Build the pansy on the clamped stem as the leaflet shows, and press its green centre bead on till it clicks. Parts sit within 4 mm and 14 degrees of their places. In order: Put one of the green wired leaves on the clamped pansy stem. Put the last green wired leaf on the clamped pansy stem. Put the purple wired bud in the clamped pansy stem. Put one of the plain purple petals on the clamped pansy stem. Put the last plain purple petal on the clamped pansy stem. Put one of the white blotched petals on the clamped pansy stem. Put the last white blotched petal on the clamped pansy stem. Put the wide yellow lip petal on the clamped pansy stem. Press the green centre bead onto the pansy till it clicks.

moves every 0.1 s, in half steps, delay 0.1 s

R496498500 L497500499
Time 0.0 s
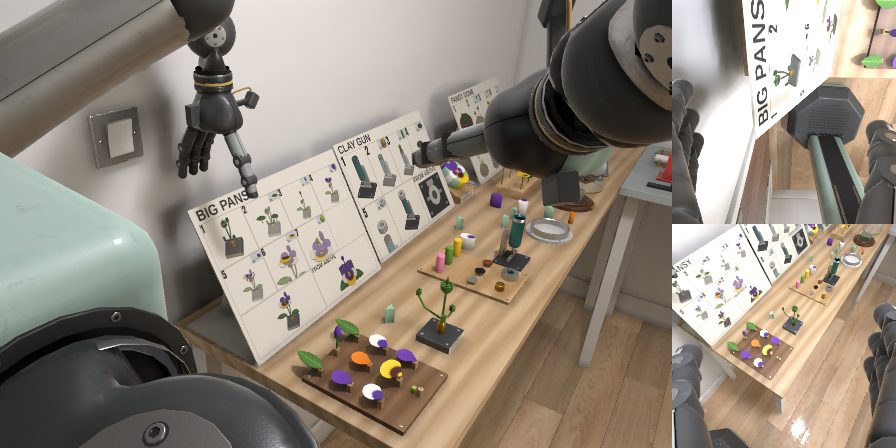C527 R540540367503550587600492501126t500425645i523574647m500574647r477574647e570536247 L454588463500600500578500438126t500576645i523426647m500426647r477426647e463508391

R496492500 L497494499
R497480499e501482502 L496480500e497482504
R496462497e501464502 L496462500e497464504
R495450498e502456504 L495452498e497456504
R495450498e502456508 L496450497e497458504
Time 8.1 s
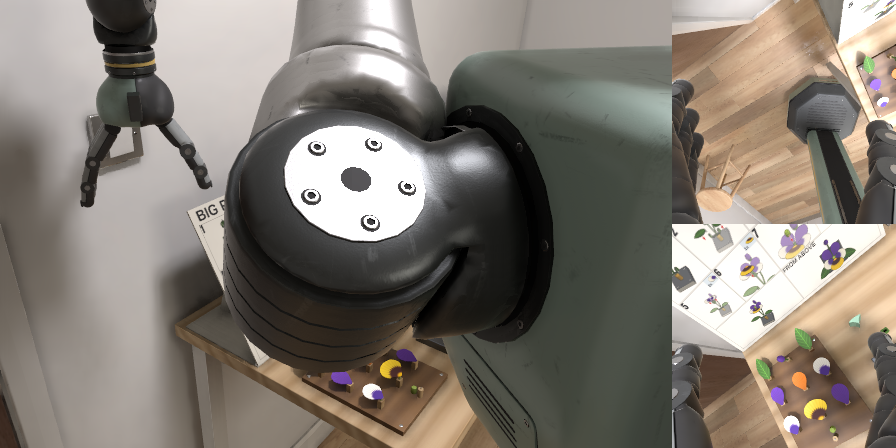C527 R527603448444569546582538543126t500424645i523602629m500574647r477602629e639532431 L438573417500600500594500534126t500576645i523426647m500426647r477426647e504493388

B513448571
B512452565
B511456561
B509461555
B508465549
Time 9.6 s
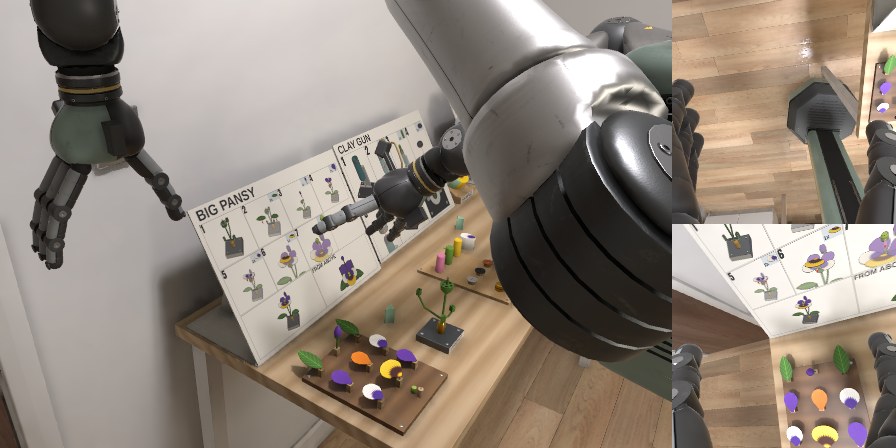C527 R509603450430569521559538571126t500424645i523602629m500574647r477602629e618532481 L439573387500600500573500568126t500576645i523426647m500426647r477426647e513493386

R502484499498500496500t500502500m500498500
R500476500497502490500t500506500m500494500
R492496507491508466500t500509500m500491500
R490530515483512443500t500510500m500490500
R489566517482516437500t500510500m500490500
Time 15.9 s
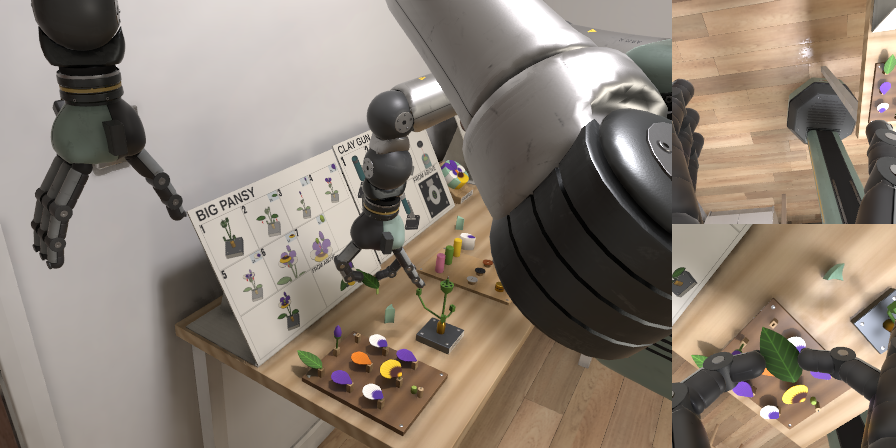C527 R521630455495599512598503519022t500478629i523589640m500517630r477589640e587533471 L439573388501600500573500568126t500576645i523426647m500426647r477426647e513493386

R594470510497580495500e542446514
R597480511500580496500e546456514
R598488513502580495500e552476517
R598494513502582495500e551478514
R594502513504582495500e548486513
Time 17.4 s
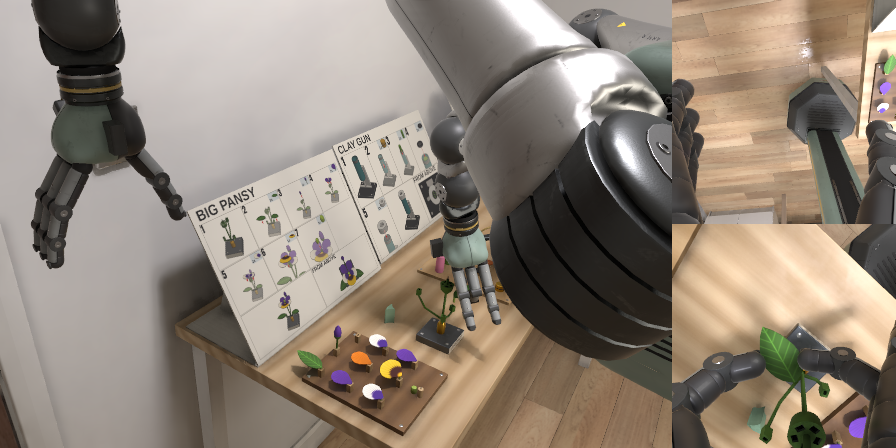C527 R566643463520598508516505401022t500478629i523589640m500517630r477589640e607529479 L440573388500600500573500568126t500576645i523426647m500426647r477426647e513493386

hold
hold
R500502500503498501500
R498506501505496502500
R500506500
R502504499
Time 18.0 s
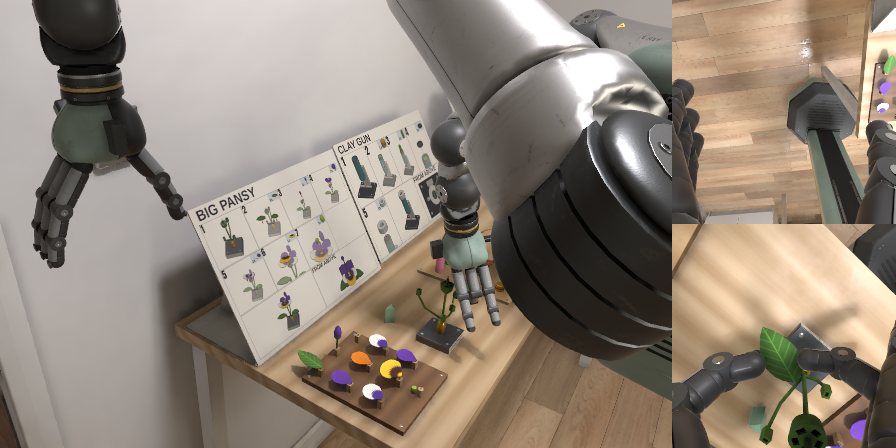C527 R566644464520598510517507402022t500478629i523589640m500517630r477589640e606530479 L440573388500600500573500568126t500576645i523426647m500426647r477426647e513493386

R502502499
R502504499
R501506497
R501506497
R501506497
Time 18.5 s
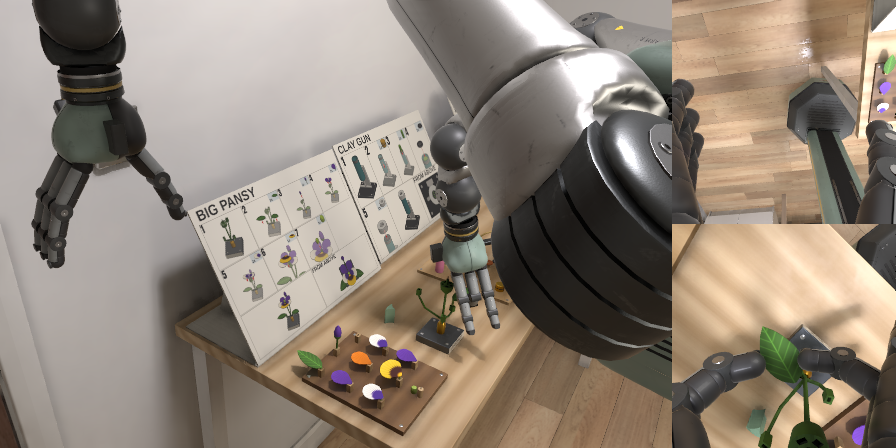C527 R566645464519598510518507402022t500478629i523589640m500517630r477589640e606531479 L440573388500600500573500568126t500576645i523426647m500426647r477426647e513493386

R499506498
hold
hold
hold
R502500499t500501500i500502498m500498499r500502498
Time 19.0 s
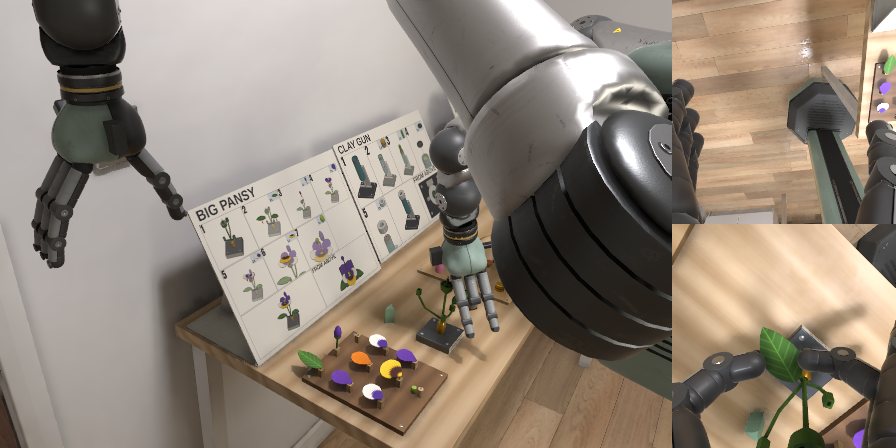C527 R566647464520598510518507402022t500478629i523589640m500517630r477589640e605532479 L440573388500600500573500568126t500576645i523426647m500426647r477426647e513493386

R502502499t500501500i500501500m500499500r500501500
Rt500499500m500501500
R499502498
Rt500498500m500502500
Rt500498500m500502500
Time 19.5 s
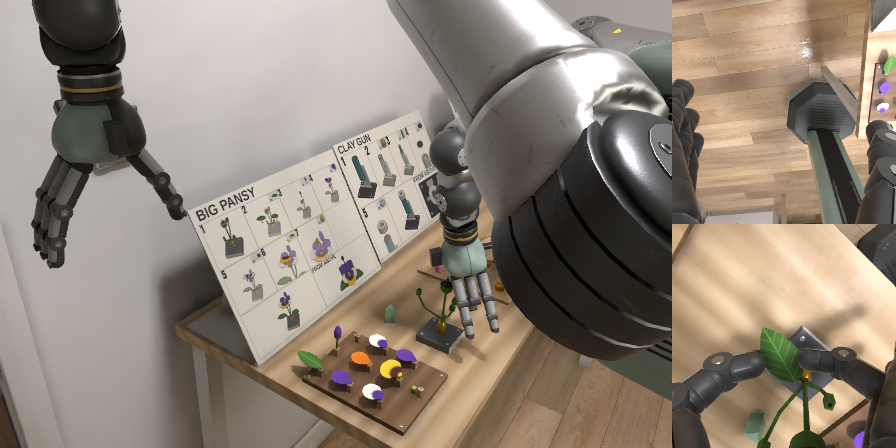C527 R566647464519598510517507402023t500477629i523589640m500518630r477589640e605532479 L440573388500600500573500568126t500576645i523426647m500426647r477426647e513493386

Rt500495500m500506500
R503492496t500496500i500507495m500506500r500507495
R503480496i500510493m500505500r500510493
R498466496
R487444489502504504500i500505496r500505496
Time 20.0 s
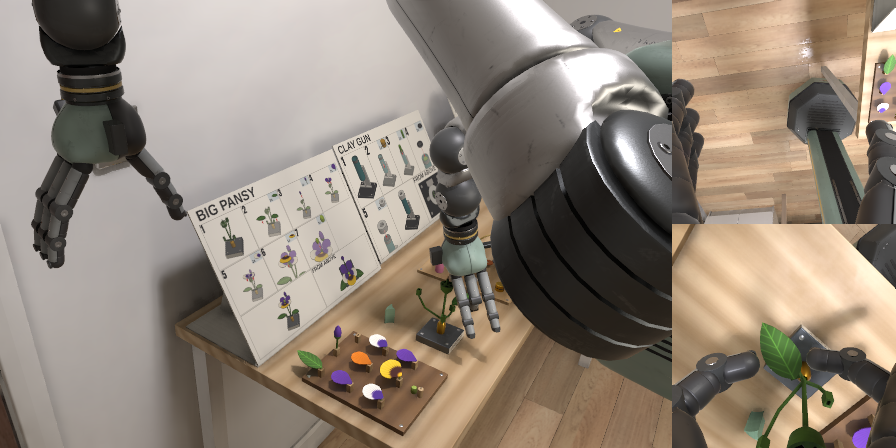C527 R566646464519598510518507402033t500473629i523595636m500524630r477595636e606531479 L440573388500600500573500568126t500576645i523426647m500426647r477426647e513493386

R471430477502510508500i500504497r500504497e495456496
R438444465500516513500i500504496r500504496
R411472457501518515500i500504496r500504496
R396492454501520515500
R390502453500520516500
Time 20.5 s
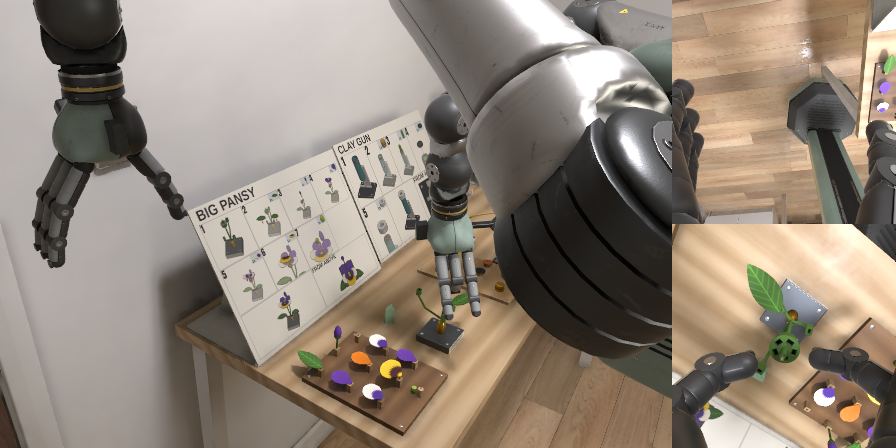C527 R553633457511599510506509401035t500472629i523598633m500525630r477598633e601524477 L440572388500600500573500568126t500576645i523426647m500426647r477426647e513492386

R393510453500518516500
R393514453500516516500e428522464
R396516454500516516500e426524456
R398520455500518516500e433528457
R401526456498518517500
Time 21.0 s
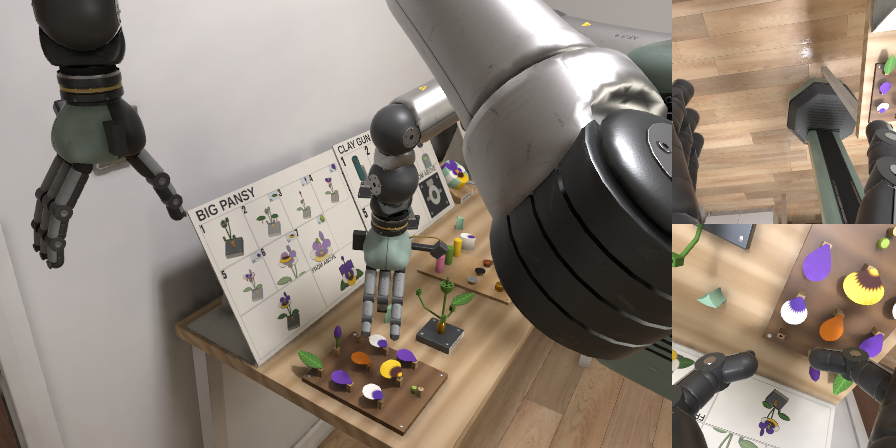C527 R522636445499600509487508401035t500472629i523598633m500525630r477598633e581530467 L440573388500600500573500568126t500576645i523426647m500426647r477426647e513493386

R404534457498518517500
R417544461497516515500
R434550466498514513500
R460550476499510510500
R482548483499506507500
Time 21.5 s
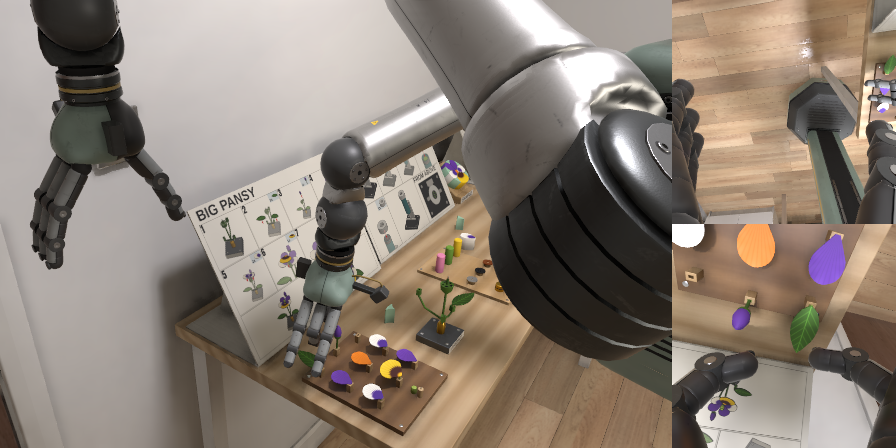C527 R497647433488599507470503405035t500472629i523598633m500525630r477598633e566541455 L439573387500600500573500568126t500576645i523426647m500426647r477426647e513493386

R493538490
R498524492
R501510497
hold
hold
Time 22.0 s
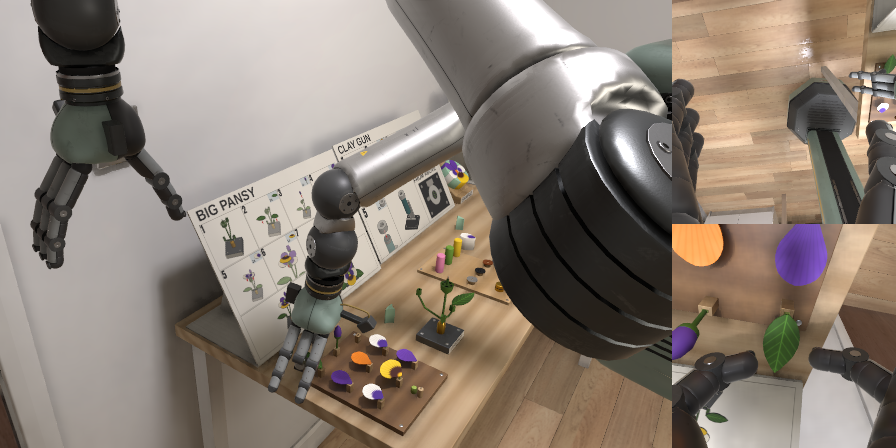C527 R494656430486599507467502405035t500472629i523598633m500525630r477598633e564548451 L439573387500600500573500568126t500576645i523426647m500426647r477426647e513492386

hold
hold
hold
R504500500
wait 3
R504502500
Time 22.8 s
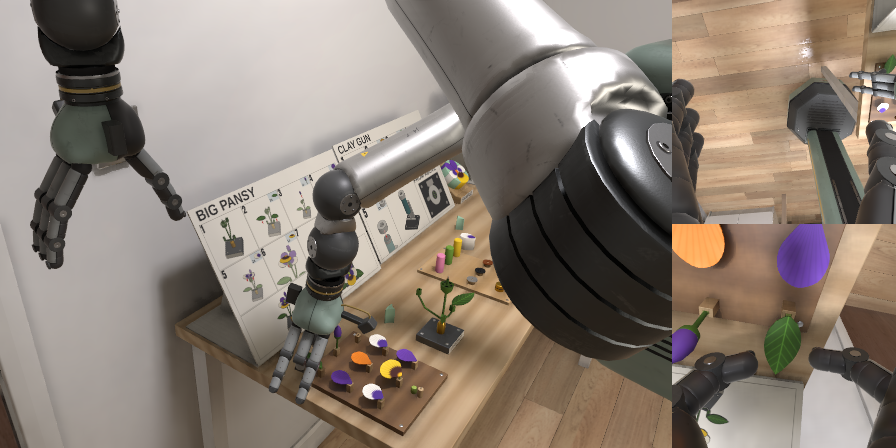C527 R494656430485599507467502405035t500472629i523598633m500525630r477598633e564548451 L439573387500600500573500568126t500576645i523426647m500426647r477426647e513492386

R504506500501498502500
R504510498
R504512498
R504510498
R504508498
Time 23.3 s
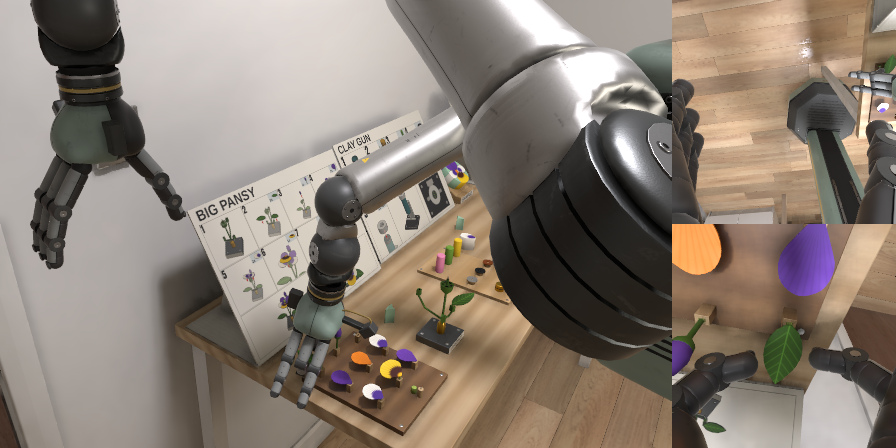C527 R494659430485599507468502405035t500472629i523598633m500525630r477598633e564550451 L439573387500600500573500568126t500576645i523426647m500426647r477426647e513492386

hold
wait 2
Rt500504500m500497500
Rt500505500m500495500
Rt500505500
Rm500495500
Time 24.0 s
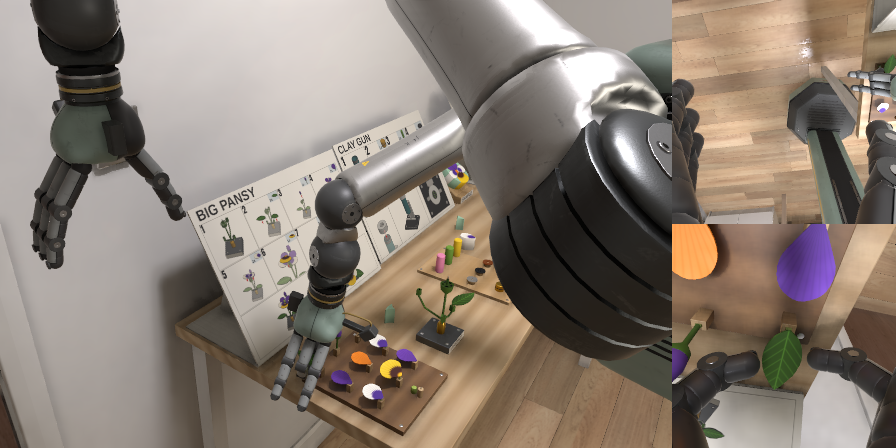C527 R494659430485599507468502405031t500475629i523598633m500523630r477598633e564551451 L439573387500600500573500568126t500576645i523426647m500426647r477426647e513492386

Rt500503500m500495500
hold
Rt500499499i500504497m500498499r500504497
Rt500500499i500501499m500497498r500501499
Ri500498502r500498502
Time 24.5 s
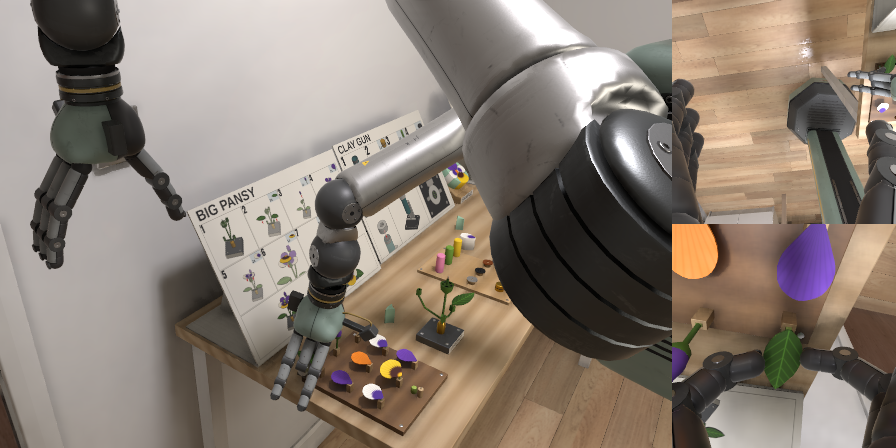C527 R494659430485599507468502405024t500477629i523599633m500519631r477599633e564551451 L439573387500600500573500568126t500576645i523426647m500426647r477426647e513492386

Rt500503499i500496504m500496499r500496504
Ri500494505r500494505
R503496501i500496503r500496503
R503490501
R503484501t500503500
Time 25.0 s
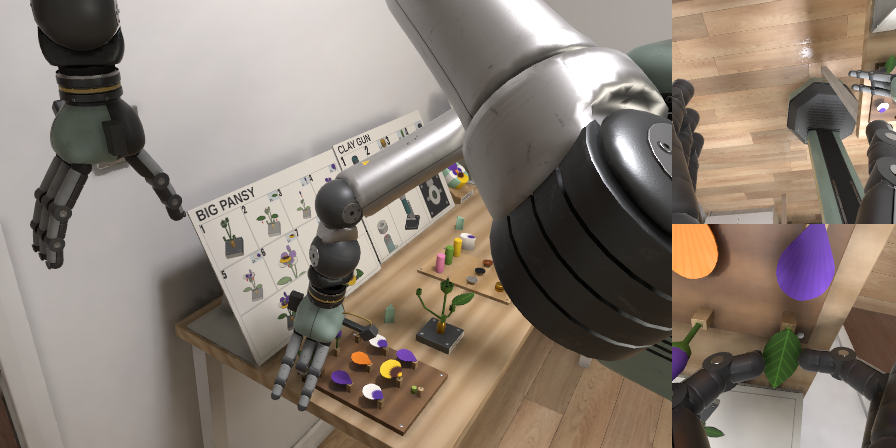C527 R494659430485599507468502405022t500478628i523594636m500517630r477594636e564550451 L439573387500600500573500568126t500576645i523426647m500426647r477426647e513492386

R502482499m500496499
R504474500500496500500e497480504
R513460502499490498500e505468513
R529448507498474496500e521456530
R552444515499452494500
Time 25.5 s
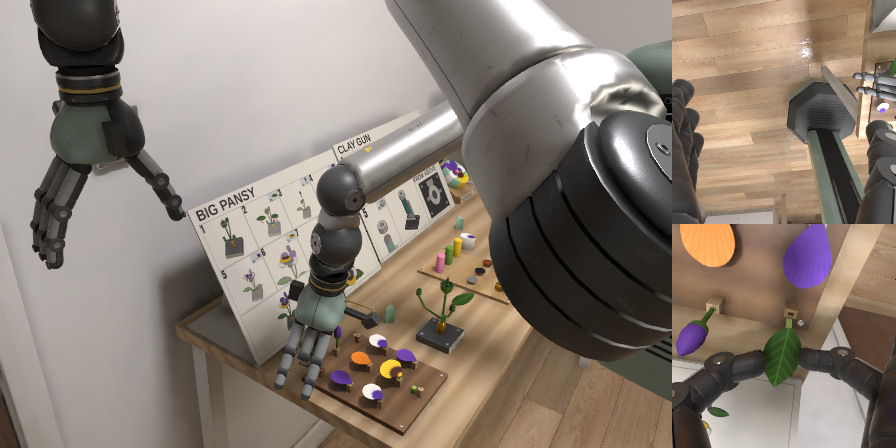C527 R495653431485599507472502404021t500478629i523591639m500517631r477591639e565545453 L439573387501600500573500568126t500576645i523426647m500426647r477426647e513493386

R573452522499434494500
R581462524499424494500
R583474523499422494500
R581480524497420495500
R584486525496418497500e560460536
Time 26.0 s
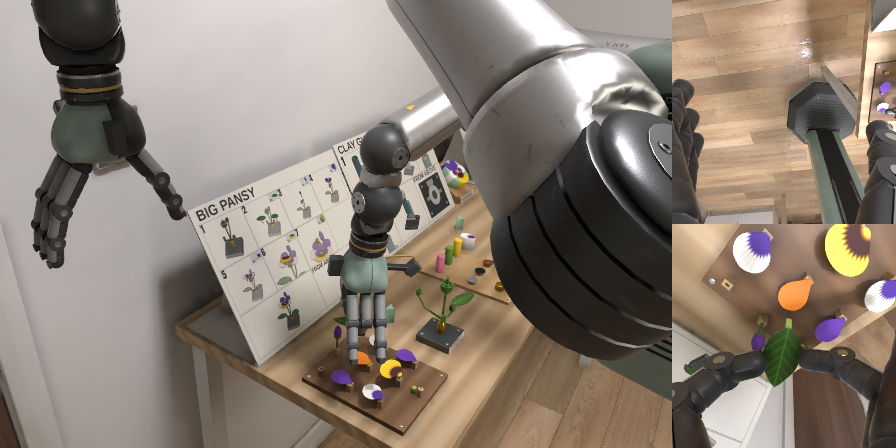C527 R514641436488599498532502405021t500478629i523591639m500517631r477591639e579531466 L440573388500600500573500568126t500576645i523426647m500426647r477426647e513493386

R584490525494418501500e559462529
R586494524494418501500e564470529
R584498525495420503500e568490529
R579500523493424504500e567504527
R575506521491430505500e565514524
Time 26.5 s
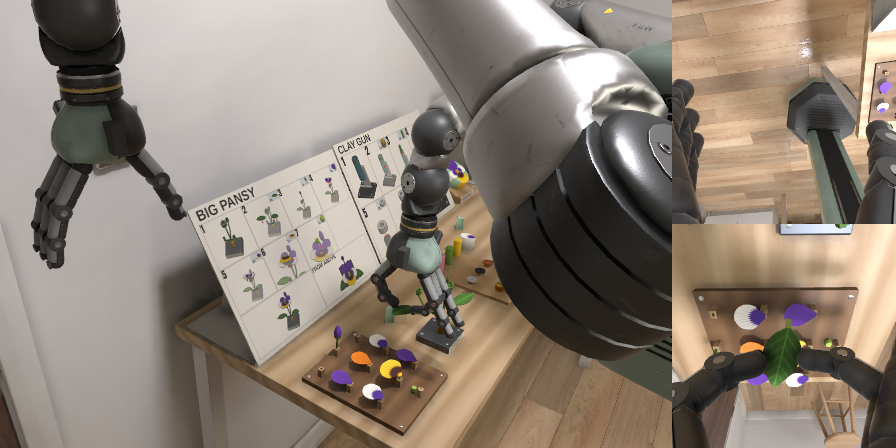C527 R537639443493599486590500456021t500478629i523591639m500517631r477591639e598523475 L440573388500600500573500568126t500576645i523426647m500426647r477426647e513493386

R564510518494438506500e559518520
R550514512494450506500e541520512
R534514509496464505500e530520509
R523514505499480503500e519522506
R513510502500490500500e506514503
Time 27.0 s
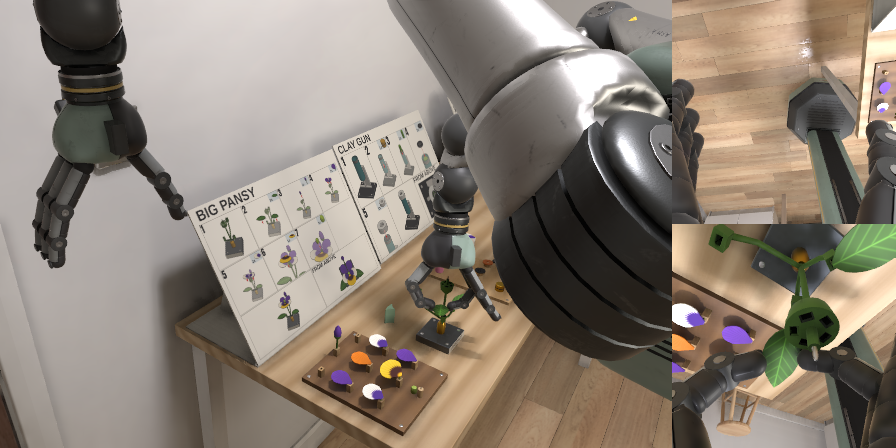C527 R552642447497597478600504506021t500478629i523591639m500517631r477591639e612527480 L440573388500600500573500568126t500576645i523426647m500426647r477426647e513493386

R504504500500496500500e501508502
Re498502501
hold
hold
hold
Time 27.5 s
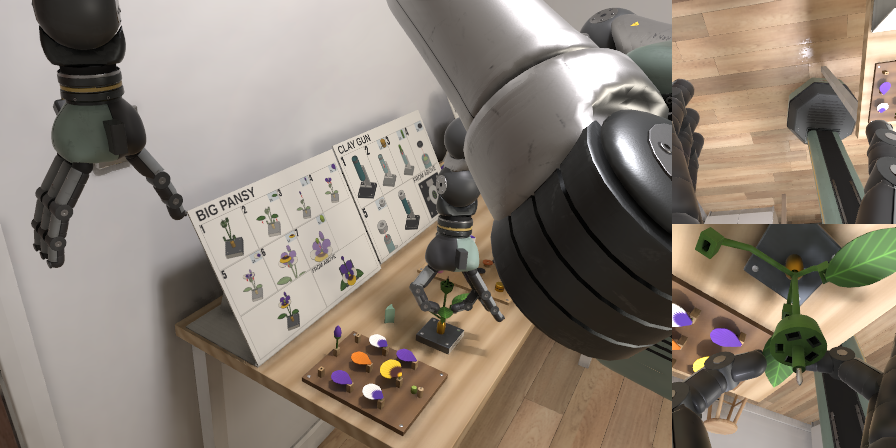C527 R554644448498597477599505511021t500478629i523591639m500517631r477591639e614529481 L440573388500600500573500568126t500576645i523426647m500426647r477426647e513493386

hold
R498500496
hold
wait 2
R502500495
R503504494501500502500
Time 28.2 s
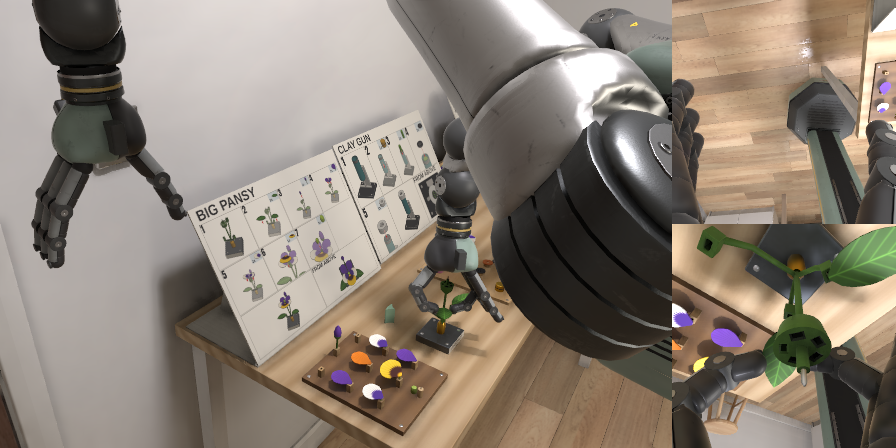C527 R554644448498597478599504511021t500478629i523591639m500517631r477591639e613529480 L440573388500600500573500568126t500576645i523426647m500426647r477426647e513493386

R503504496
R502504499
R500504500
R500506500
R502508499
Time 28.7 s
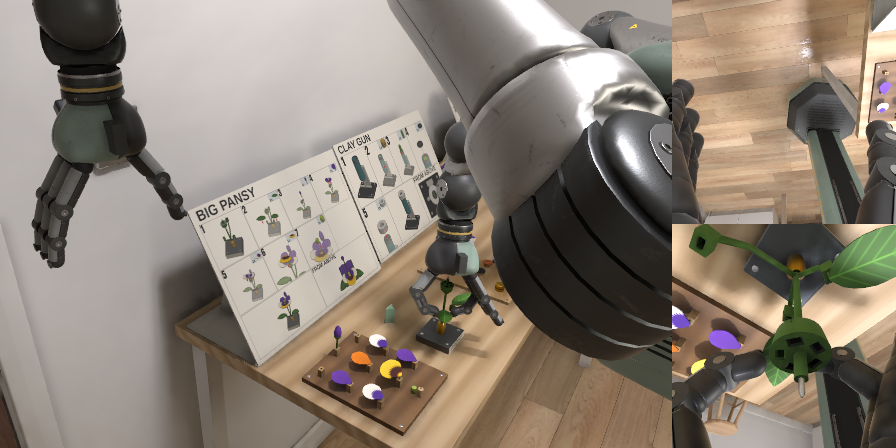C527 R554645447497597478599505511021t500478629i523591639m500517631r477591639e614530481 L440573388500600500573500568126t500576645i523426647m500426647r477426647e513493386

R501506497
hold
hold
hold
R501502497t500501499i500501499m500498499r500501499
R501504497t500501500i500501500m500499500r500501500
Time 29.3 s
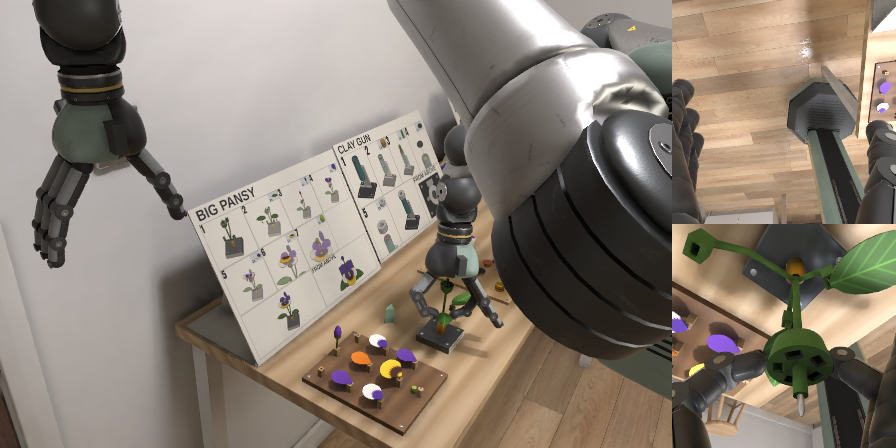C527 R554647448497597478599505511021t500478629i523591639m500517631r477591639e613531480 L440573388500600500573500568126t500576645i523426647m500426647r477426647e513493386

Rt500499500m500501500
R501502497i500501499r500501499
Rt500498500m500502500
Rt500498500i500498501m500502500r500498501
R501496497t500494500i500498502m500505500r500498502
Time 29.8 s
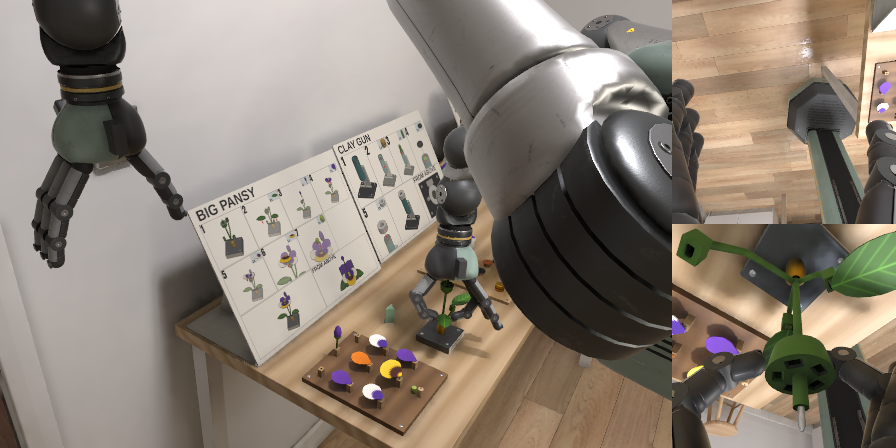C527 R554648447497597478599505511023t500478629i523591639m500518631r477591639e613532480 L440573388500600500573500568126t500576645i523426647m500426647r477426647e513493386

R501492497t500496500i500504498m500505500r500504498
R499478498t500498500i500509493r500509493
R496460497503500501500i500508494r500508494
R483432493511496508500t500501500i500508493r500508493
R464412488523488517500
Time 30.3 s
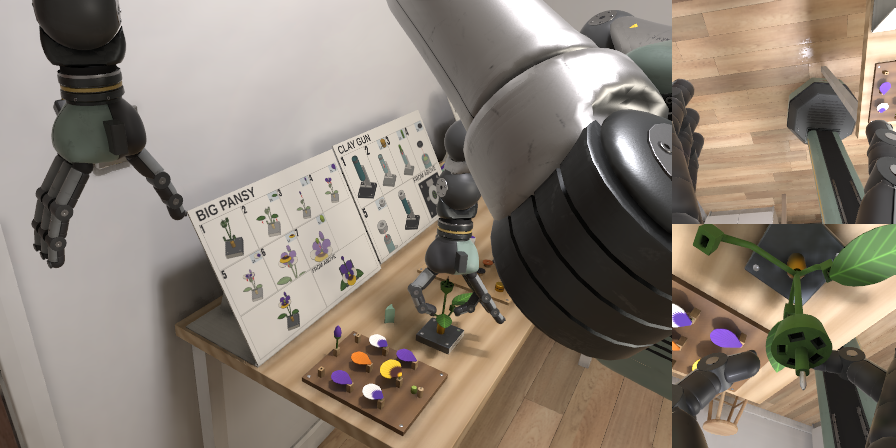C527 R553643447497598478599505511032t500474629i523594636m500523631r477594636e614529481 L440573388500600500573500568126t500576645i523426647m500426647r477426647e513493386

R440422482540480524500i500507494r500507494
R418438479556474531500i500505495r500507494e422450474
R407464475565472531500i500503497r500504496e378462455
R403488476568472529500i500502498r500502498e347494435
R408512477568474525500i500502498e345550427
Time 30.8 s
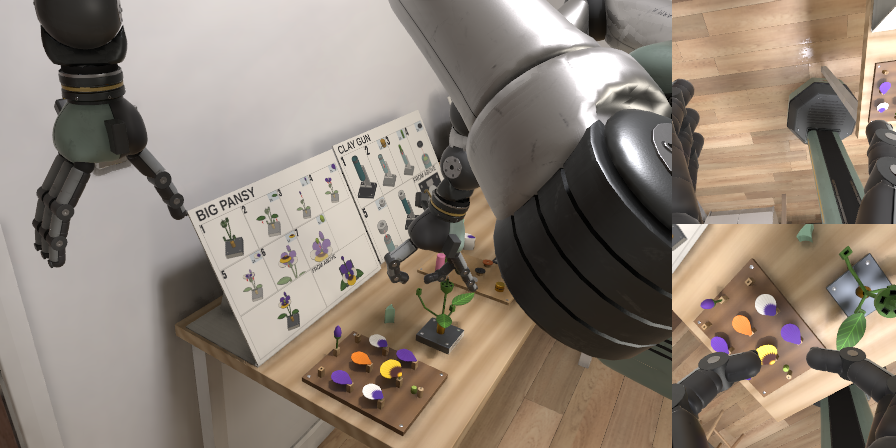C527 R535625444474595516592519536031t500475629i523601631m500524631r477602630e599516475 L440572388500600500573500568126t500576645i523426647m500426647r477426647e513493386

R415530478565478519500e349580411
R424552477560482515500e358594388
R435572481555486513500e382612384
R455576484540490510500e428608405
R476570490523494505500
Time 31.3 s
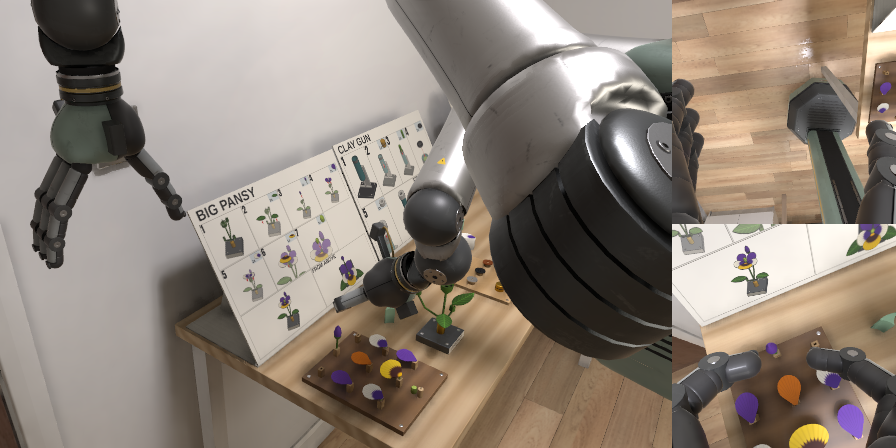C527 R512636440452568556579505561031t500475629i523602629m500524631r477602629e561535449 L439573388500600500573500568126t500576645i523426647m500426647r477426647e513492386

R492556498513498502500
R500538500
R503522501
hold
hold
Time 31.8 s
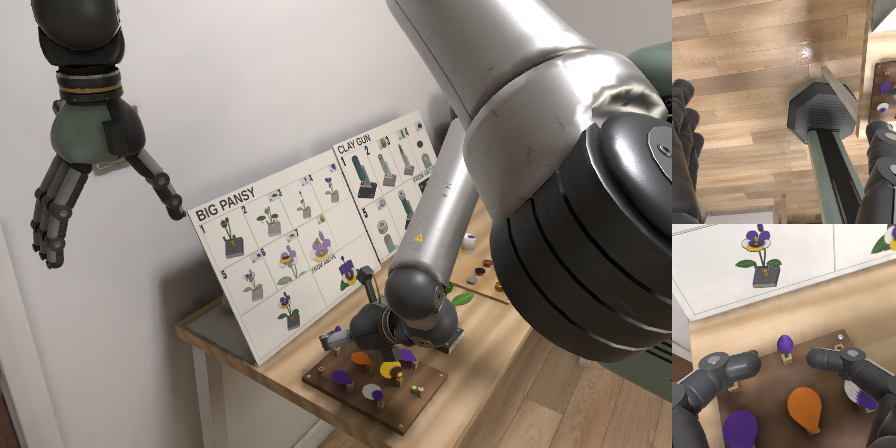C527 R508649438449560562577500563031t500475629i523602629m500524631r477602629e556549440 L439573388500600500573500568126t500576645i523426647m500426647r477426647e513493386

R504498498
hold
R503500501501500502500t500502500m500497500
R500504504502500504500t500501500m500498499e506512503
R498510508503500505500t500503499i500497503m500495498r500497503e512522509
R494514515504500507500t500501500i500500501m500498500r500501500e516526512
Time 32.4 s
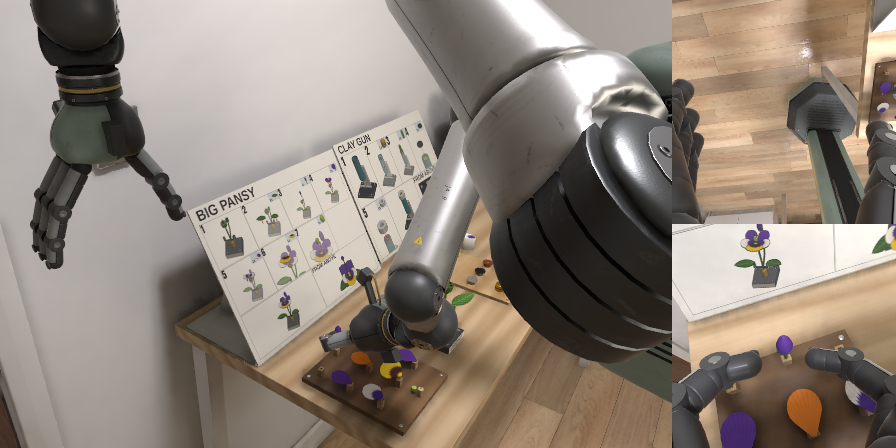C527 R507649439449559562577500563029t500475629i523602629m500522631r477602629e556550440 L439573387500600500573500568126t500576645i523426647m500426647r477426647e513493386

R492514515504500507500t500499500m500500501e518526517
R495510512t500502499i500498502m500497499r500499500e516516516
R497506506t500501500i500500499m500499500r500501499e508504511
Rt500501500r500501499
Rt500502499i500500499m500497499r500501499
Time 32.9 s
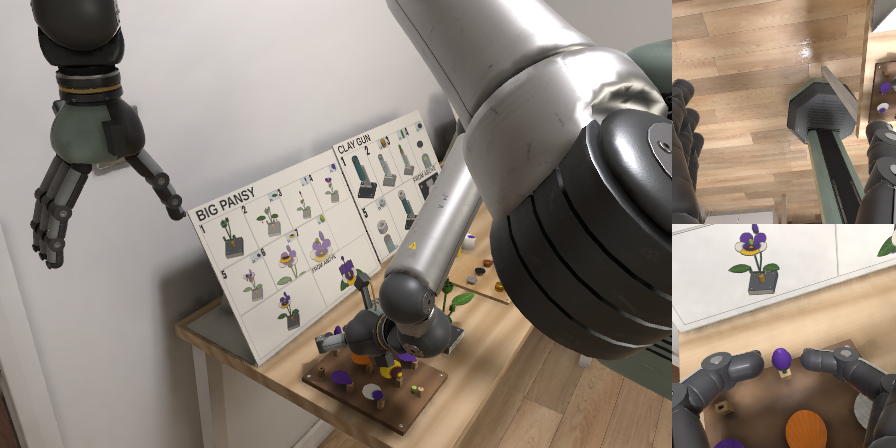C527 R505653442447555564578502563024t500477628i523600631m500519630r477599632e560556443 L439573388500600500573500568126t500576645i523426647m500426647r477426647e513492386

Rt500502501i500503497m500501501r500503497
Rt500501501
Rt500501501i500507494m500502501
hold
R504498500i500504496
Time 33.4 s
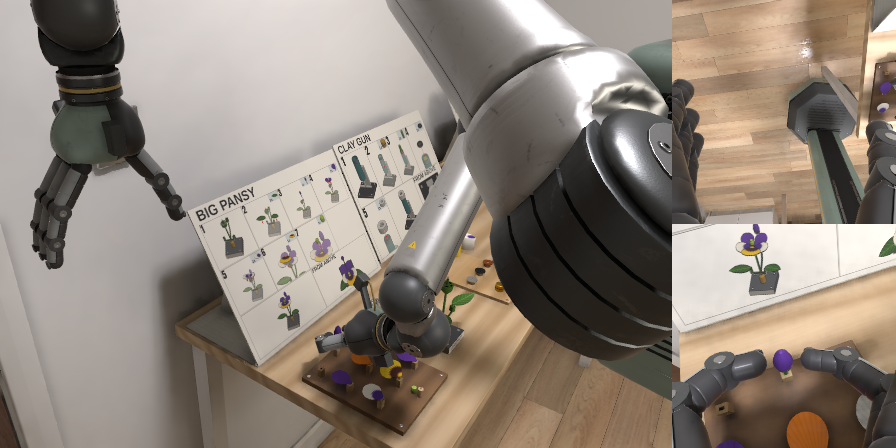C527 R505653442446555564578502563023t500478629i523600631m500519631r477599632e560556443 L439573387500600500573500568126t500576645i523426647m500426647r477426647e513492386

R507496501i500501499
hold
R504498498
hold
Rt500501500m500499500
Rt500504500m500496500
Rt500505500m500495500
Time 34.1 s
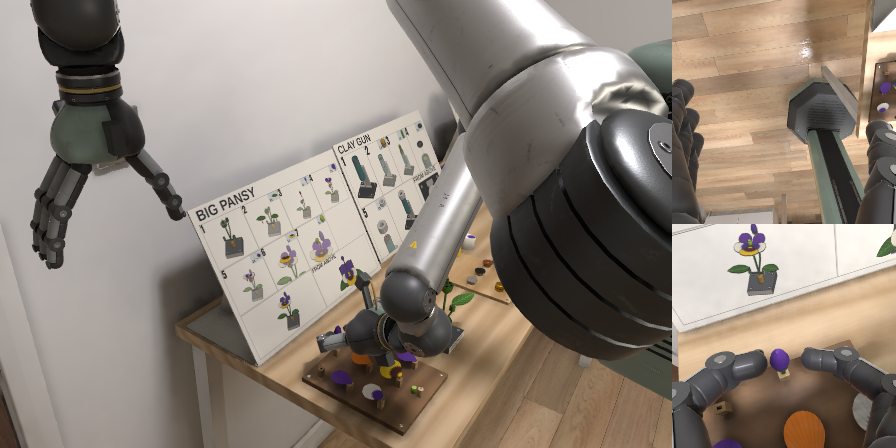C527 R505653442446555564578502563023t500479629i523603629m500520631r477599632e561556444 L439573387500600500573500568126t500576645i523426647m500426647r477426647e513492386

Rm500495500
Rt500504500m500495500
Rt500503500m500495500
Rt500501500m500495500
Rt500500499i500499501m500498499r500503497
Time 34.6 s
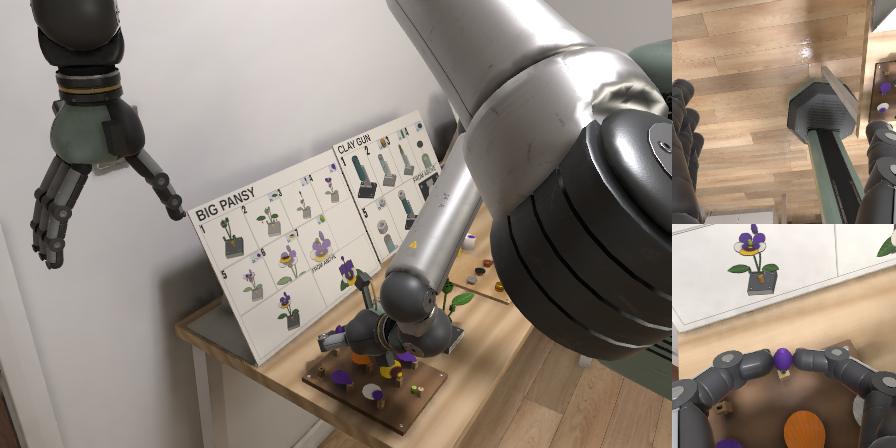C527 R505653442446555564578502563012t500484630i523603629m500513631r477599632e561556444 L439573387500600500573500568126t500576645i523426647m500426647r477426647e513492386

Rt500501498i500496504m500496497r500500499
Ri500494505m500497497r500498502
Rt500504498i500494505m500495498r500497502
Ri500496504r500498501
Rm500496499r500498501
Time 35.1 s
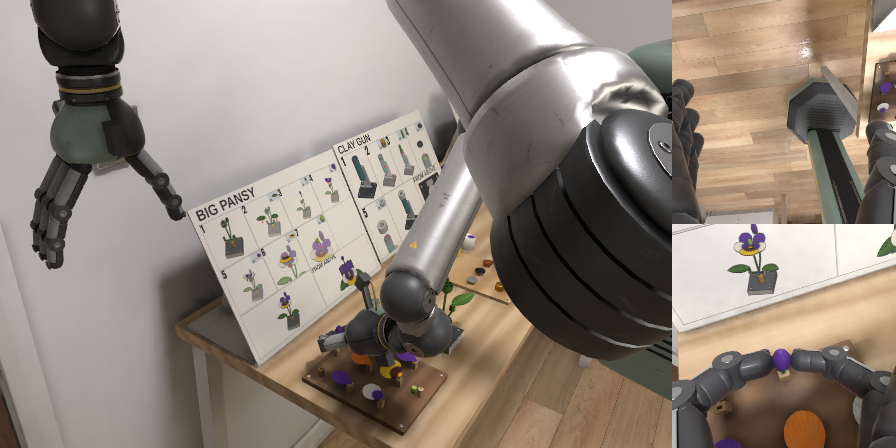C527 R505653442446555564578502563010t500484629i523596635m500512630r477596635e561556444 L439573387500600500573500568126t500576645i523426647m500426647r477426647e513492386

Rt500503499i500499500m500496498r500495503
R502494499i500498501r500493504
R502488499i500496503r500493504e509502513
R504482498i500494504
R504478500
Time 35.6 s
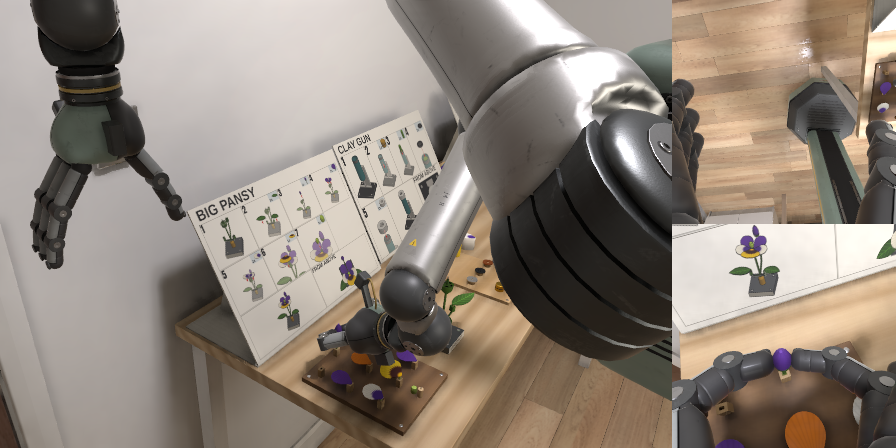C527 R505652442446555564578502563010t500484629i523592637m500512631r477589639e561556445 L439573387501600500573500568126t500576645i523426647m500426647r477426647e513492386

R508460502i500498501r500499501
R516438505i500498501e488446507
R537424521500500500500e470394491
R562420539501500497500e478370496
R586432554502502495500e496380500
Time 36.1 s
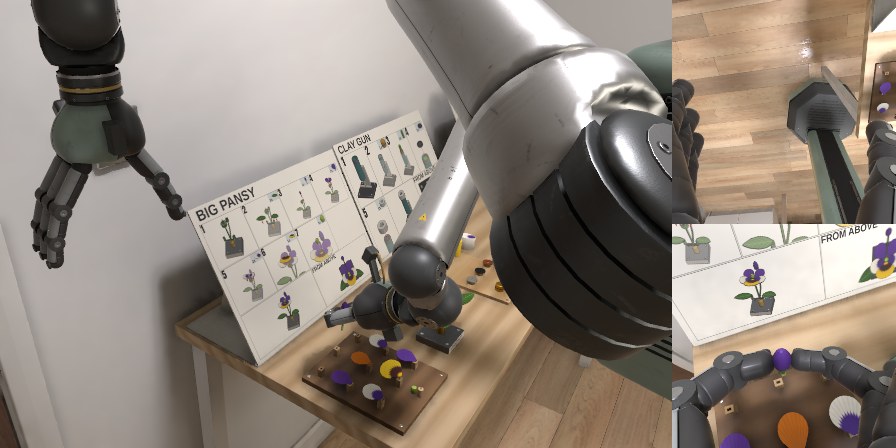C527 R509639445446556563577503564010t500484629i523587640m500512631r477587641e559544446 L439573388501600500573500568126t500576645i523426647m500426647r477426647e513493386

R601452564501502493500e518410520
R604472566e540446544
R597490561500502496500e549468553
R582504551500500496500e553492556
R564512538500500496500e564508563
